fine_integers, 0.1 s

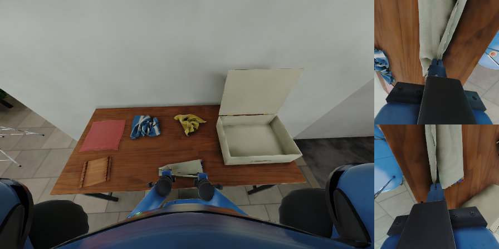R 301 -94 38, 49 0 -87, 87 0 49, 2. L 326 102 36, 50 0 -87, -87 0 -50, 2. Base. Camera 103 -3 858, 60 -2 -80, -4 -100 0
30052,-9385,3800,19274,19354,5064,187,32601,10160,3562,-19298,19272,-5106,232,0,0,0

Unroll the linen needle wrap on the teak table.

29982,-9404,3683,19224,19305,5119,424,32521,10200,3348,-19311,19198,-5158,0,-3,24,0
